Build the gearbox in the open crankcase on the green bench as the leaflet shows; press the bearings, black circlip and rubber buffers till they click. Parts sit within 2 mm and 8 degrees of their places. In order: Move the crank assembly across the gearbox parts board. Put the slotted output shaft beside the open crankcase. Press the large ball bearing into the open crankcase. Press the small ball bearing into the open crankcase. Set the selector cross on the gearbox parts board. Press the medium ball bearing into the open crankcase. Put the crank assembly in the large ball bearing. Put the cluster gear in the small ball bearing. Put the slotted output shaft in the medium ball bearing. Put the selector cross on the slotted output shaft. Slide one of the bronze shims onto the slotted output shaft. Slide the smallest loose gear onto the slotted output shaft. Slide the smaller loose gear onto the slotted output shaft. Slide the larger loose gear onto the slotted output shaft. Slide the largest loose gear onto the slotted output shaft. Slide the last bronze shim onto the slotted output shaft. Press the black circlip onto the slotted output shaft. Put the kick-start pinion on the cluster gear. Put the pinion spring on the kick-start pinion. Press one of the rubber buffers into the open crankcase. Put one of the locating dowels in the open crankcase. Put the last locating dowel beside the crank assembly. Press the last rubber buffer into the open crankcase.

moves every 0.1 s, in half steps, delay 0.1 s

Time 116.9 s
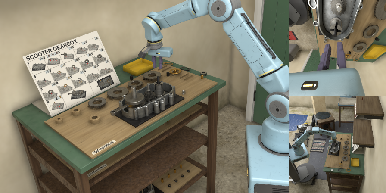C530 R500666606501600500410501543018e565590562

B500500487
B500500472
B500500458
B500500446
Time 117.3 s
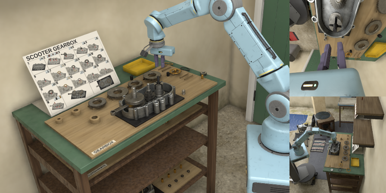C530 R504666611501600500412501547018e567590565

B500500437
B500500432
B500500430
B500500429
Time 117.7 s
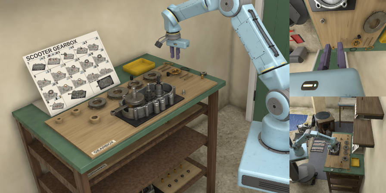C530 R525666632500600500422501562018e579590575

B500500432
B500500438
B500500449
B500500460
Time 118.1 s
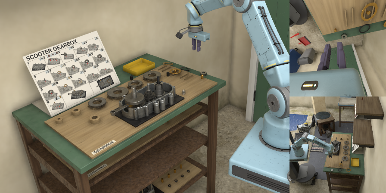C530 R553666650500600500436501577018e593590584

B500500473
B500500488
hold
hold
